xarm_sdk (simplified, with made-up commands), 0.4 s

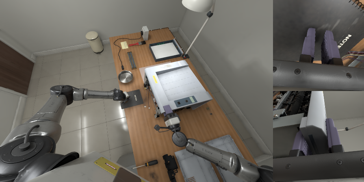R 410 -88 264, 78 62 -8, 6 4 100, 27. L 432 220 30, 29 -18 -94, 80 -49 35, 15. Base. Head 24 66. Camera 214 25 827, 37 17 -91, 41 -91 0
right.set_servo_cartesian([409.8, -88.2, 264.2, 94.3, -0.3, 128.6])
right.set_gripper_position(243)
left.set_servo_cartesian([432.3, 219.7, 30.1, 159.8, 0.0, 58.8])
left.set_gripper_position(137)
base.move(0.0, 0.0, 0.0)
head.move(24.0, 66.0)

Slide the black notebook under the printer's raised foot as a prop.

right.set_servo_cartesian([406.8, -87.9, 278.5, 93.3, 0.2, 128.7])
right.set_gripper_position(1)
left.set_servo_cartesian([425.4, 215.5, 23.0, 159.8, 0.0, 58.8])
left.set_gripper_position(139)
base.move(-0.1, 0.1, 0.0)
head.move(23.9, 66.0)
